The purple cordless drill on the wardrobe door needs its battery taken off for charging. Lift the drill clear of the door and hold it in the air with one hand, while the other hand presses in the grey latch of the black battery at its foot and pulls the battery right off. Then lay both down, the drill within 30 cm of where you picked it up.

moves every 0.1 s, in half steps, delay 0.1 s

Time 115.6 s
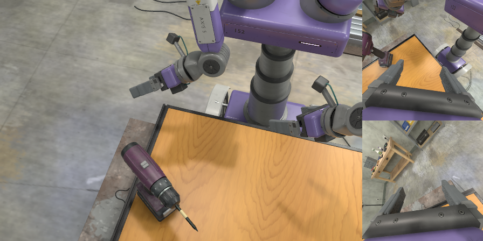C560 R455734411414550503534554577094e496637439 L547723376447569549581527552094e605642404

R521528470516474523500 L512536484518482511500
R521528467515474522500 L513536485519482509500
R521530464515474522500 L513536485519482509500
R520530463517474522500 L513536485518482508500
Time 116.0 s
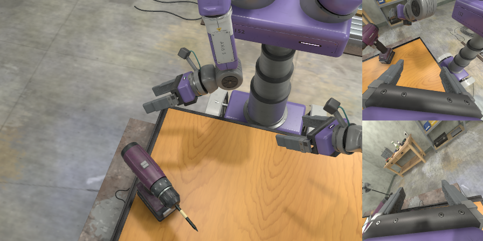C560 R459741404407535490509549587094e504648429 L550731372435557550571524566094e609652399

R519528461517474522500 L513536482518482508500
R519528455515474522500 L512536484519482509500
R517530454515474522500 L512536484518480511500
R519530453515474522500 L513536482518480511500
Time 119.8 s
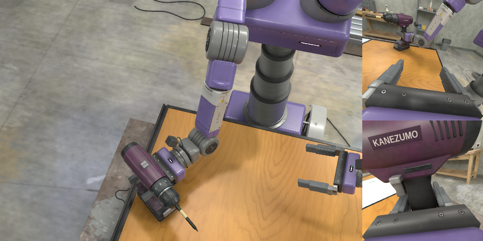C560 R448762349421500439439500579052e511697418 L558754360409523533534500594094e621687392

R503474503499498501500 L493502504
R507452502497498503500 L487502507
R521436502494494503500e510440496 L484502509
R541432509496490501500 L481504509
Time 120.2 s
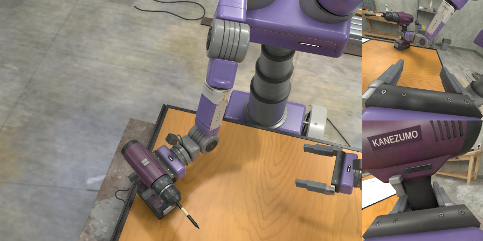C560 R449757350422499438438499578052e513690417 L556755361409523534534500594094e620687392

R562444517497484500500 L477508510
R581456520497480500500 L471508513
R592468526499476499500 L467508514
R599470528499474499500 L465510516
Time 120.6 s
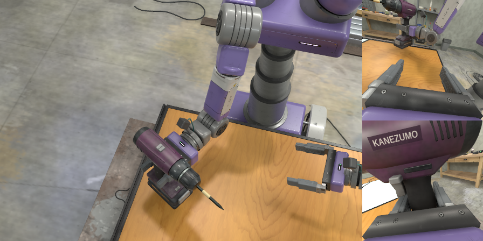C560 R464748354431498427427499569052e522678417 L550756363409523534534500594094e617687392

R598470530499476499500 L465510516
R599470528500476497500e542462510 L467508514
R599472528501474499500e538464511 L470508511
R601472530500474497500 L474508510
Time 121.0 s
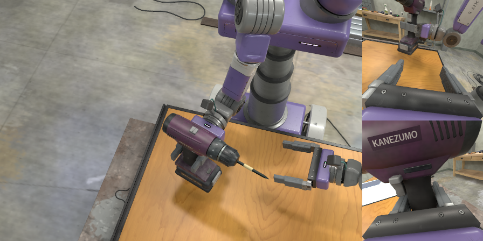C560 R486743361447499415415499553052e532670419 L543759366409523534535500594094e614688391

R594474528500476497500 L480504510
R582476525500478497500 L484504509
R561480520500484497500 L488504505
R539486513499490499500 L491502502
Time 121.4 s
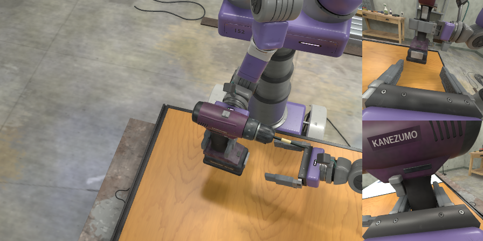C560 R505739367463500407407499537052e540665422 L538760368409523534534500594094e612688391

R521490505 L496500501
R507494502500498497500
hold
R499494501
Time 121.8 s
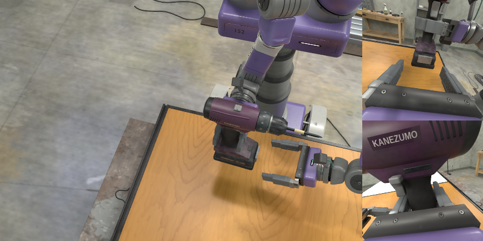C560 R509738368466500406406499534052e541665422 L537760368409523534534500594094e612689391

hold
hold
hold
R503492500 L503498503
hold
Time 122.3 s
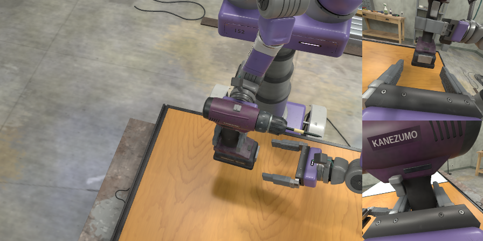C560 R509738368466500406406500534052e541664423 L537760368409523533534500594094e612688391

R503494503
hold
L499500501
L496500504
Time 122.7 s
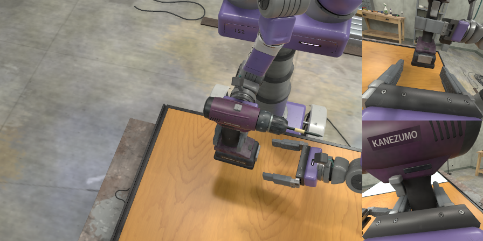C560 R509738368466500406406500534052e541664423 L537760368409523533534500594094e612688391

L483500511501500501500
L465500518503502503500
L445500526
L431498531501500501500
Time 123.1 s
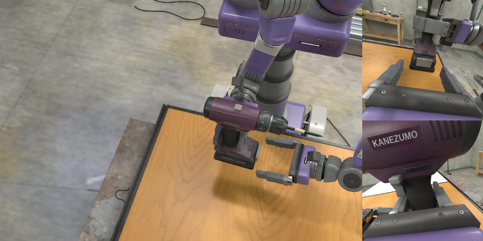C560 R509738368466500406406500534052e541664423 L530760372409521535535499594094e609689391

L424498532
L425498531
L437498526
L452496522500502500500
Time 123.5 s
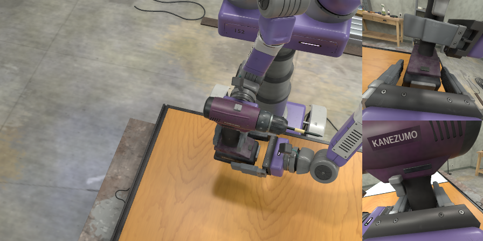C560 R509738368466500406406500534052e541664423 L514760378408521535535499594094e601689391

L464496517
R500494500502500496500 L468496516499502501500
R504496499 L474494516
L478494515500504500500
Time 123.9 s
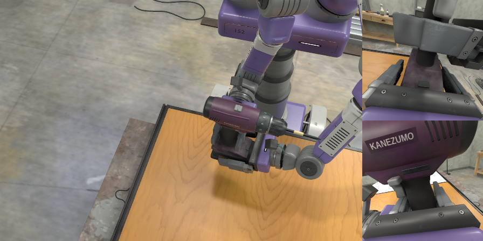C560 R507738368465500406406498535053e541664423 L508760380409521535536499593094e598690391

L481494512
L484494509500502500460
L487494509500502500460
R517496498498498491500 L487494509500502500460
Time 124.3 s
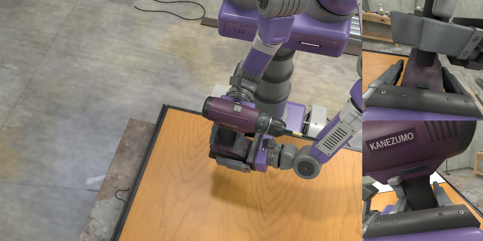C560 R507738368465500406406497535053e541664423 L508760381409520536536499593090e598690391

L487494509500502500460
L487494512500502500460
R517496495 L487494512500502500490
L487494512500504500490
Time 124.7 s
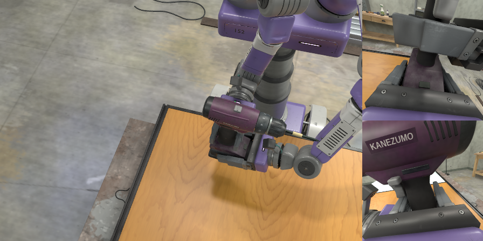C560 R507738369464501407407496535053e541664423 L508760380409520535535499593076e598690391

L485494511500504500490
hold
L487494512
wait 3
L487502512499504499500
L488510511497504497500
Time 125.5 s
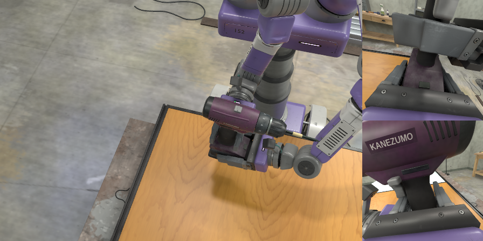C560 R507738368464501407407496536053e541664423 L508760380409520535536499593076e598690391

L490524509496504493500
L494536508496504490500
L501546507
L508556506499500490500
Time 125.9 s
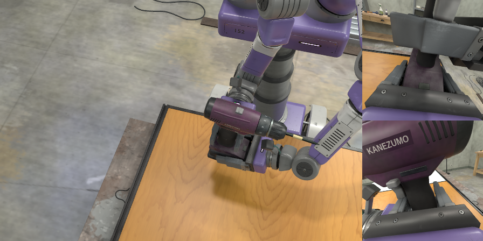C560 R507740369465501406406497535054e541665422 L507763380409522536537500593076e596693391

L510546502
L514540498
L513530493
L510520496
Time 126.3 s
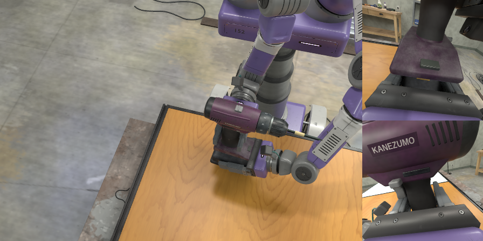C560 R509738368466500406406500534052e541664423 L510775381410526536537499593076e595701392

L507510499
hold
hold
hold
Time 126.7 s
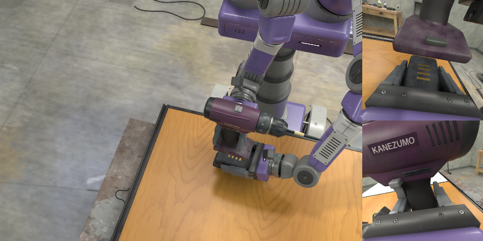C560 R509738368466500406406500534052e541664423 L511777380410526536537499593076e595702392

hold
hold
L500494500
hold
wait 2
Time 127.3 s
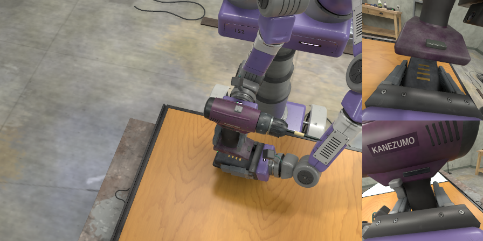C560 R509738368466500406406500534052e541664423 L511776380410526536537499593076e595702392

R490498507499502499500 L510500496
R474504513499506499500 L523500490499498499500
R451510521500510497500 L539504480500496497500
R434514528500514497500 L551506472500494497500
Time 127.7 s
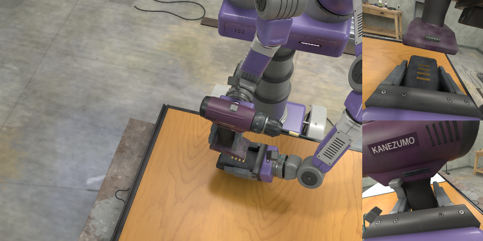C560 R503740370462500408408501538052e538666422 L515777377410527534536499593076e598702392

R422520534499516496500e489534491 L552510474499494499500
R422522534499518496500 L545516481499496499500
R432528530500516497500 L529520487499498499500
R442540526500514497500 L513520493
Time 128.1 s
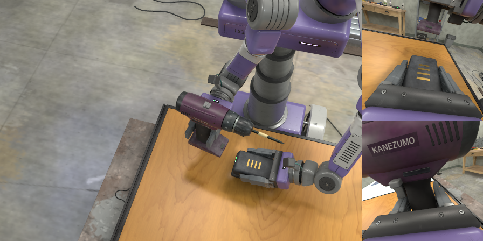C560 R486745377451500413413503549052e534673419 L525781372409528531532499595076e602704392

R462564518e495574491 L503518500
R484580509500504500500e514590495 L500516500
R498582504 L503512500
R501576501 L503508500
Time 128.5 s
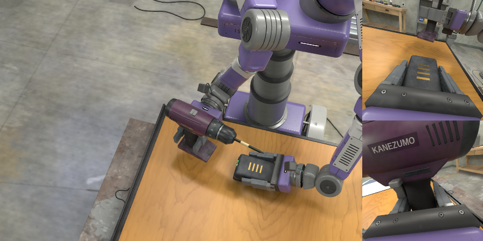C560 R481762379447499415415503553052e533691418 L525784372409529531532499595076e601707393

R500558500 L501506501
R501538501
R501520501
R501510499
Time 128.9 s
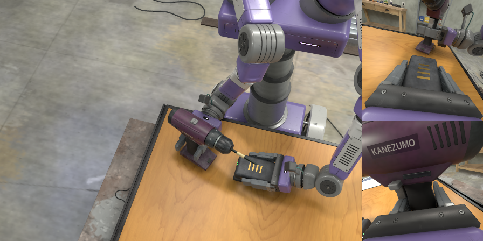C560 R481772379447499415415503553052e532701419 L525784372409528531532499595076e601708393

R501506501
R500504503
hold
hold
R499508501499500499540 L501504501500500500509
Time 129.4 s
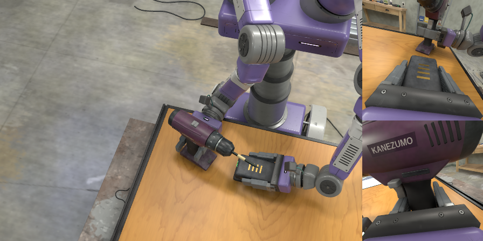C560 R481772379447500415415503553052e532701419 L525784372409528531532499595076e601708393

R499508501499500499540 L501502501500500500518
R499510501500500497540 L501500501
R497510503499500496540
R499506501497500497538 L497498500
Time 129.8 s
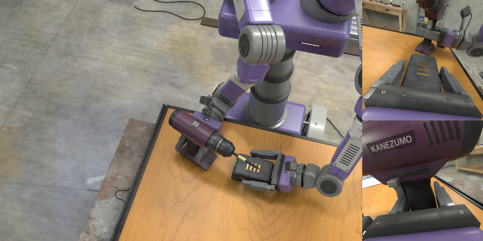C560 R481773379447500415415503553070e532702419 L525784372409528531532499595094e602708393

R503500503 L501496499
R508500512 L510494496
R513500523 L521494494
R524500538 L539488486
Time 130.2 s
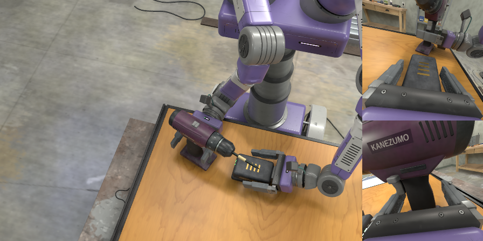C560 R483773382447499415415503553094e533702419 L527783372409528531532499595094e603707393

R536500554 L556482481
R541498565 L567478479
R542496570e535514511 L569478477
R544490568e557512518 L569470475
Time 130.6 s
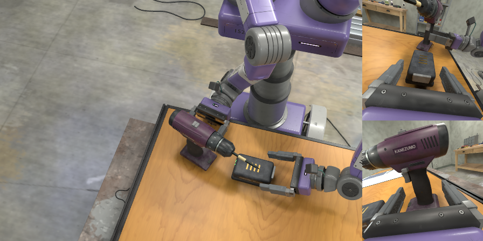C560 R491773395447499415415503553094e539704421 L541779367409528531532499595094e610703392

R540486564500500500500e570510523 L569464477
R529486549e550508519 L562456479
R518488532e533502513 L553452481
R508494514e521500508 L537462487
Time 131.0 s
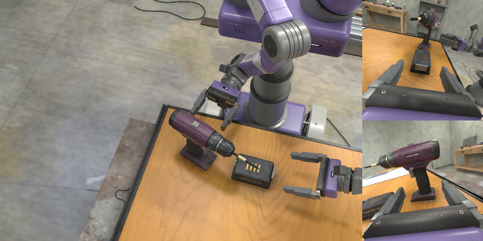C560 R498770407447500415415504553094e550706425 L555769362409529531532499595094e618696392

L523476492
R501500499 L510488496
hold
L500500500
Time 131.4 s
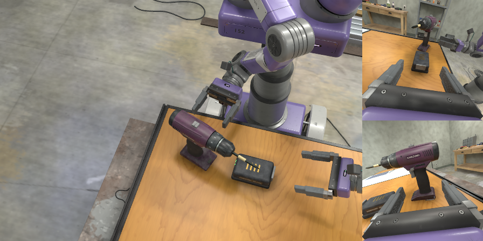C560 R498770407447500415415503553094e552706425 L558766361409529531532499595094e619693392

L500500500
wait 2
R499500499 L499502501
L497504500
hold
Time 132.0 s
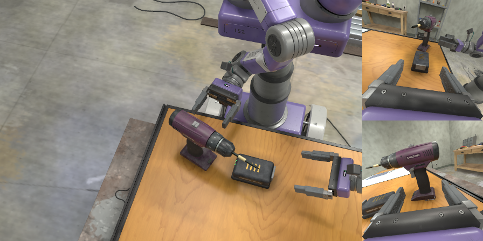C560 R498770407447499415415503553094e551706425 L558766361409528531532499595094e619694392

hold
hold
hold
hold
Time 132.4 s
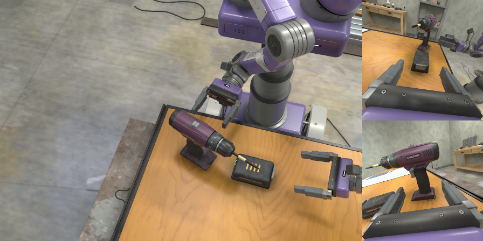C560 R498770407447499415415503553094e551706425 L558766361409528531532499595094e619694392

hold
hold
hold
hold
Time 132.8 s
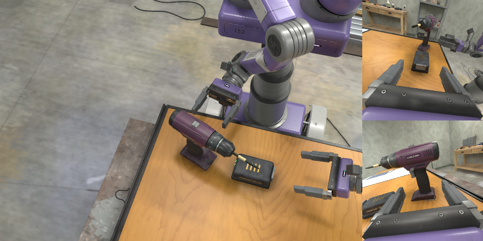C560 R498770407447499415415503553094e551706425 L558766361409528531532499595094e619694392

done
